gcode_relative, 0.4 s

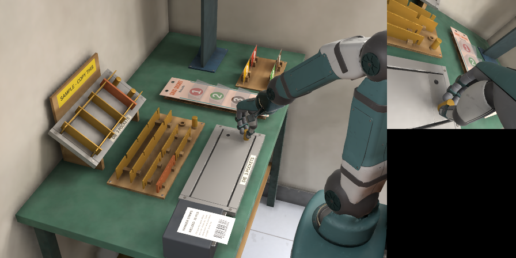R 362 -238 44, 0 0 -100, 76 -65 0, 8, tips 15 36 124, 21 58 124, 4 60 125. Camera 114 827 926, 28 -73 -63, -93 -36 0

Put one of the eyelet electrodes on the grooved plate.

G91 G1 X0.0 Y0.0 Z0.0 A0.0 B0.0 C0.0 S10.2
M100 (thumb) -0.9 -12.3 3.0
M100 (index) 0.6 7.5 1.7
M100 (middle) 0.0 7.9 2.8
